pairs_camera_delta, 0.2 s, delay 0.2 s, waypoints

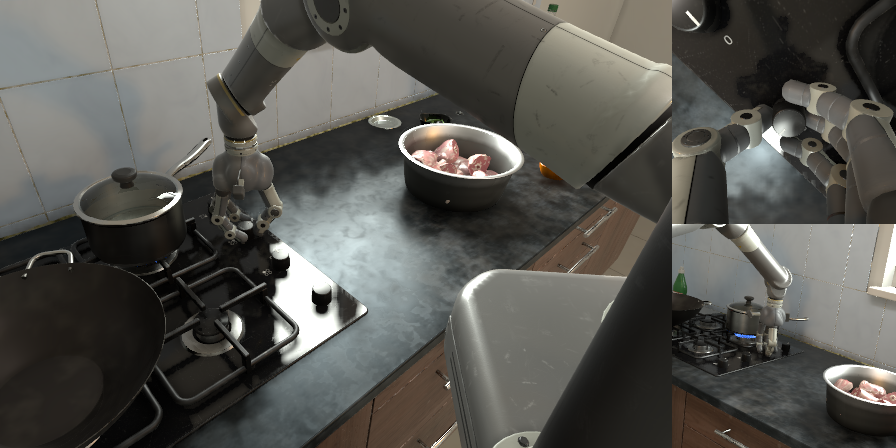R -181 6 936, -5 82 58, -100 -2 -5, 27, tips 0 -21 175, 30 7 172, 0 29 178, -30 7 172. Camera 586, 4 -81 -58

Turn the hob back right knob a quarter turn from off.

position x=-5 y=-1 z=+0 rotation rx=-0.5 ry=+10.8 rz=+7.6 grip=-14 thumb thumb_x=+0 thumb_y=+25 thumb_z=-12 index index_x=+0 index_y=+0 index_z=+0 middle middle_x=+0 middle_y=-27 middle_z=-8 ring ring_x=+0 ring_y=+0 ring_z=+0
